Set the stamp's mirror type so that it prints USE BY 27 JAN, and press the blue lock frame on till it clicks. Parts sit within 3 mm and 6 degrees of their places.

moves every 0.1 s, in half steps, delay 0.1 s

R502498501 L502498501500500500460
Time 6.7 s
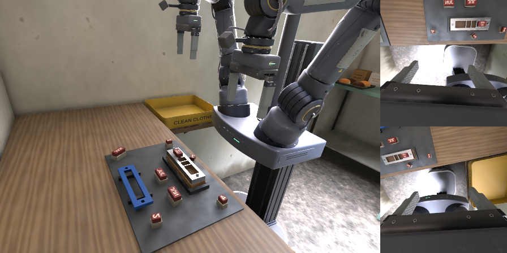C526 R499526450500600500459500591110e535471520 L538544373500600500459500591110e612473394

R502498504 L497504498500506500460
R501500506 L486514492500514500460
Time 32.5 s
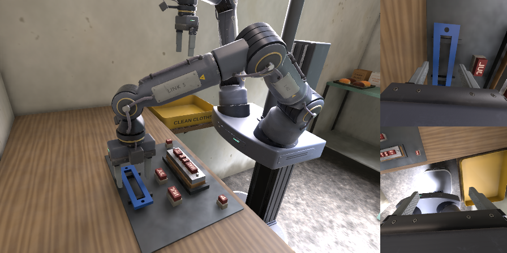C526 R497526466500600500459500591110e541472531 L469602365500600500587500550066e540511373

L500506500500500500460
L500502500500500500460
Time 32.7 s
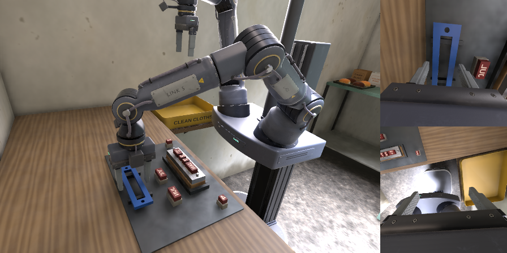C526 R497526466500600500459500591110e541472531 L469604365500600500586500550056e540511373

L502500501500500500490
L503500502500500500490
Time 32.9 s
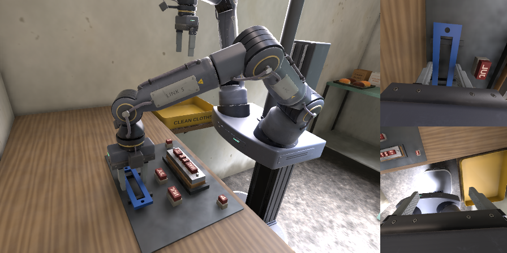C526 R497526466500600500459500591110e541472531 L469604365500600500586500550047e539512373

L503500502500500500490
hold
L502500501
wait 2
L505486503
L510470506
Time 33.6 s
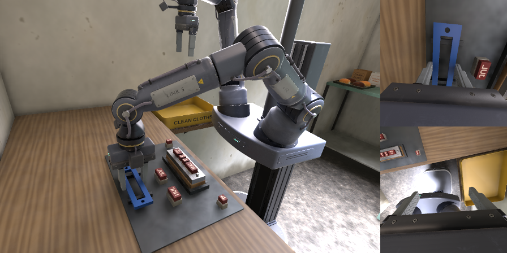C526 R497526466500600500459500591110e541472531 L469604365500600500586500550047e539512373

L527446517e532460498
L548432530
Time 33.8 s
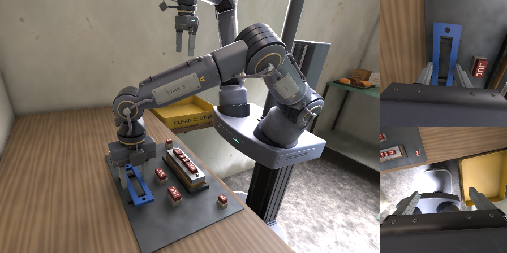C526 R497526466500600500459500591110e541472531 L470601366500600500586499550047e541510373

L574436544
L592450557
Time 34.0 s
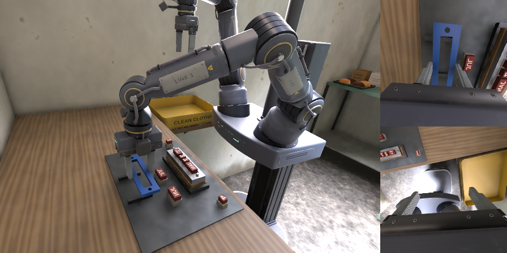C526 R497526466500600500459500591110e541472531 L475594368500600500586500550047e546503373

L601470561
L596492557
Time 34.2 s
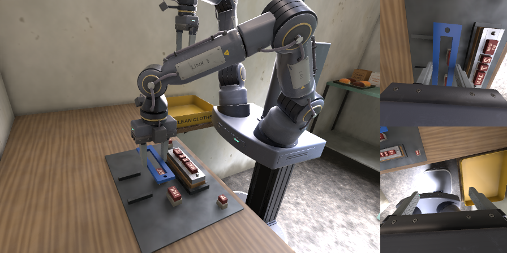C526 R497526466501600500459500591110e541472531 L485589375500600500586500550047e555494375

L578510549
L559520537
